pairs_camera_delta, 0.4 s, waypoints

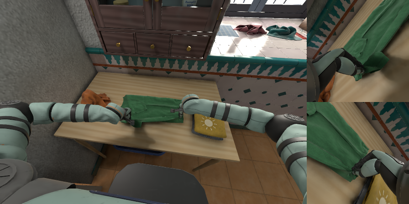R 165 81 675, -2 76 65, 14 -64 76, 0, tips 11 34 105, 18 40 105, 3 41 105. L -142 102 646, -1 69 72, -13 71 -69, 0, tips 12 -31 106, 18 -40 105, 4 -41 106. Base. Head 8 48. Camera 1426, -1 -62 -79

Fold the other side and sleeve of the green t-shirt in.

R: position x=+0 y=+0 z=+0 grip=+1 thumb thumb_x=+7 thumb_y=+32 thumb_z=-18 index index_x=-3 index_y=-19 index_z=-10 middle middle_x=+1 middle_y=-11 middle_z=-6 | L: position x=+3 y=-49 z=+6 rotation rx=-4.3 ry=-0.4 rz=+0.3 thumb thumb_x=+6 thumb_y=-36 thumb_z=-19 index index_x=-3 index_y=+21 index_z=-12 middle middle_x=+0 middle_y=+12 middle_z=-7 | base forward=+0 left=+1 turn_left=+0.0 | head pan=-0.1 tilt=-0.6
